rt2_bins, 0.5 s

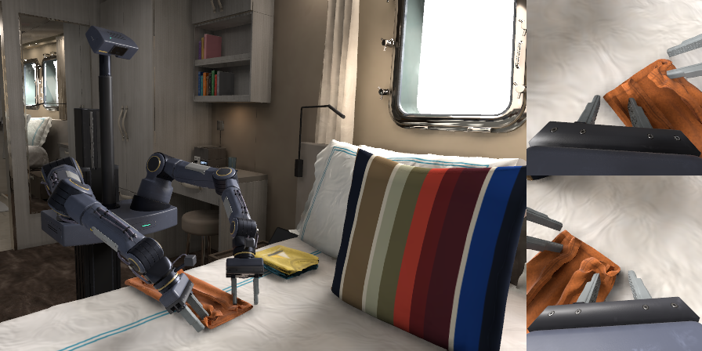R 772 -99 16, 46 45 -77, 69 -72 0, 50. L 765 62 16, 51 -39 -76, -60 -80 1, 50. Base. Camera 1556 -658 548, -71 69 -15, 70 72 3

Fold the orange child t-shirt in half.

0 116 141 128 127 128 127 242 117 113 128 128 128 128 227 128 128 128
